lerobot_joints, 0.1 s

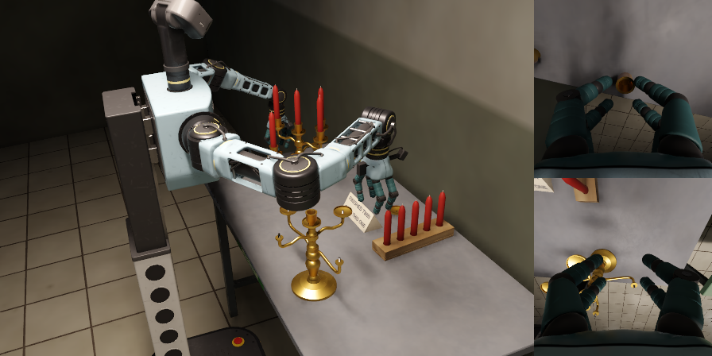R joints 91 68 -87 104 91 -94 118, 464 -321 1060, 0 0 -100, 15 -99 0, 50, tips 19 -33 131, 19 33 131, -19 33 131, -19 -33 131. L joints 69 60 -101 51 101 -60 8, 478 534 828, 0 0 -100, -95 -31 0, 28, tips 19 22 131, 19 -22 131, -19 -22 131, -19 22 131. Torso joints 771. Base. Camera -106 -1393 1828, 23 84 -50, 95 -30 -7
{"right_j1.pos": 90.7, "right_j2.pos": 67.6, "right_j3.pos": -86.9, "right_j4.pos": 103.9, "right_j5.pos": 91.3, "right_j6.pos": -93.6, "right_j7.pos": 117.7, "right_grip.pos": 45, "right_thumb_x.pos": 18.9, "right_thumb_y.pos": -33.5, "right_thumb_z.pos": 131.0, "right_index_x.pos": 18.6, "right_index_y.pos": 33.0, "right_index_z.pos": 130.9, "right_middle_x.pos": -18.6, "right_middle_y.pos": 33.2, "right_middle_z.pos": 131.0, "right_ring_x.pos": -18.6, "right_ring_y.pos": -33.2, "right_ring_z.pos": 131.1, "left_j1.pos": 68.7, "left_j2.pos": 59.9, "left_j3.pos": -101.0, "left_j4.pos": 51.4, "left_j5.pos": 100.9, "left_j6.pos": -60.4, "left_j7.pos": 7.5, "left_grip.pos": 25, "left_thumb_x.pos": 18.6, "left_thumb_y.pos": 22.0, "left_thumb_z.pos": 130.8, "left_index_x.pos": 18.6, "left_index_y.pos": -21.9, "left_index_z.pos": 131.2, "left_middle_x.pos": -18.6, "left_middle_y.pos": -22.2, "left_middle_z.pos": 130.9, "left_ring_x.pos": -18.6, "left_ring_y.pos": 22.1, "left_ring_z.pos": 131.0, "t1.pos": 770.7, "forward.pos": 0.0, "left.pos": 0.0, "turn_left.pos": 0.0}

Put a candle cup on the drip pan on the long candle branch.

{"right_j1.pos": 90.7, "right_j2.pos": 67.6, "right_j3.pos": -86.9, "right_j4.pos": 103.9, "right_j5.pos": 91.3, "right_j6.pos": -93.6, "right_j7.pos": 117.7, "right_grip.pos": 45, "right_thumb_x.pos": 18.9, "right_thumb_y.pos": -33.3, "right_thumb_z.pos": 131.0, "right_index_x.pos": 18.6, "right_index_y.pos": 33.8, "right_index_z.pos": 131.0, "right_middle_x.pos": -18.6, "right_middle_y.pos": 32.9, "right_middle_z.pos": 131.0, "right_ring_x.pos": -18.6, "right_ring_y.pos": -33.3, "right_ring_z.pos": 131.1, "left_j1.pos": 64.2, "left_j2.pos": 56.5, "left_j3.pos": -100.4, "left_j4.pos": 46.7, "left_j5.pos": 102.4, "left_j6.pos": -56.8, "left_j7.pos": 6.3, "left_grip.pos": 25, "left_thumb_x.pos": 18.6, "left_thumb_y.pos": 22.4, "left_thumb_z.pos": 130.8, "left_index_x.pos": 18.6, "left_index_y.pos": -21.9, "left_index_z.pos": 131.3, "left_middle_x.pos": -18.6, "left_middle_y.pos": -22.2, "left_middle_z.pos": 131.4, "left_ring_x.pos": -18.6, "left_ring_y.pos": 22.6, "left_ring_z.pos": 131.0, "t1.pos": 770.7, "forward.pos": -0.2, "left.pos": -0.3, "turn_left.pos": 0.0}
